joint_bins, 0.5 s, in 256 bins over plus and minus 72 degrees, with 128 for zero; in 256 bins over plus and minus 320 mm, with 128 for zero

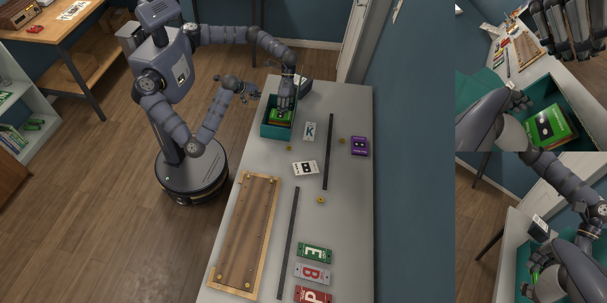R joints 58 22 -47 115 66 -86 -1, 459 18 173, 10 6 -99, 29 95 8, 24, tips 15 28 124, 21 66 125, 4 67 126, -12 67 121, -28 69 109. L joints 80 32 -75 75 104 -68 -41, 605 83 125, -1 -2 -100, -19 98 -1, 77, tips 15 -1 125, 21 -92 126, 4 -92 125, -13 -93 122, -28 -85 109. Torso joints 628. Base. Camera 836 -947 1135, -29 53 -80, 92 39 -8

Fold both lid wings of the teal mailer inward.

138 126 140 96 117 127 162 64 128 128 128 128 128 128 128 128 128 128 128 128 128 128 128 137 163 130 165 115 138 201 94 128 123 128 128 135 128 128 135 128 128 135 128 128 131 128 129 128 128 128
